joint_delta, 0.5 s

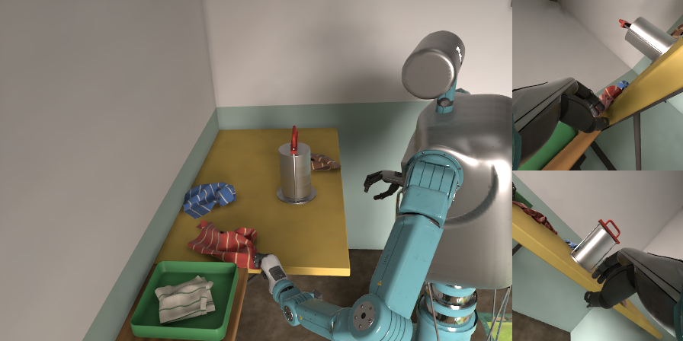R joints -17 68 -56 136 -83 -65 111, 302 -232 25, 66 10 -75, 74 11 67, 29, tips 15 25 124, 21 69 125, 4 69 125. L joints 15 57 -45 95 42 28 3, 506 247 1, 67 -42 -62, -50 37 -79, 14, tips 15 -32 125, 21 -62 126, 4 -61 126. Torso joints 251. Base. Camera 24 1076 865, 43 -76 -48, -89 -46 -8

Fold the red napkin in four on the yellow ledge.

R500500500500500500500501t500500500i500500500m500500500 L503501504506503491499486t500492499i500512500m500511500 B500500500
